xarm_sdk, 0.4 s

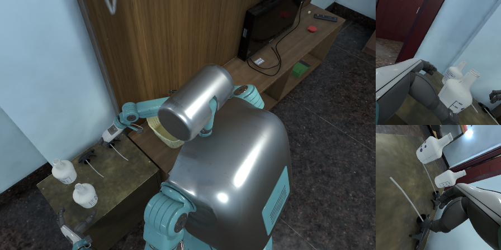R 676 22 89, 34 -5 -94, 27 96 5, 43, tips 15 18 124, 21 75 126, 4 76 125. L 554 348 87, 48 -85 -23, -88 -48 -3, 96, tips 15 19 119, 21 -113 120, 4 -113 121. Base. Camera -12 404 1225, 31 -48 -82, -83 -56 1
right.set_servo_cartesian([676.3, 22.3, 88.6, 177.1, 19.7, 163.4])
right.set_gripper_position(383)
right.move_thumb(15.0, 17.6, 124.2)
right.move_index(20.9, 75.4, 125.6)
right.move_middle(4.2, 76.4, 125.0)
left.set_servo_cartesian([553.8, 348.2, 86.7, -172.4, -76.4, -68.5])
left.set_gripper_position(850)
left.move_thumb(15.4, 18.9, 119.1)
left.move_index(21.3, -113.0, 120.1)
left.move_middle(3.8, -113.1, 121.1)
base.move(0.0, 0.0, 0.0)

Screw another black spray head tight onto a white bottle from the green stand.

right.set_servo_cartesian([677.6, 21.2, 85.1, 177.2, 19.7, 163.3])
right.set_gripper_position(384)
right.move_thumb(15.0, 17.9, 124.2)
right.move_index(20.9, 75.6, 125.7)
right.move_middle(4.2, 75.6, 125.2)
left.set_servo_cartesian([552.2, 347.8, 75.9, -179.9, -74.8, -60.5])
left.move_thumb(15.3, 19.6, 119.0)
left.move_index(21.2, -112.6, 119.8)
left.move_middle(3.7, -113.3, 121.0)
base.move(0.0, -0.1, 0.0)
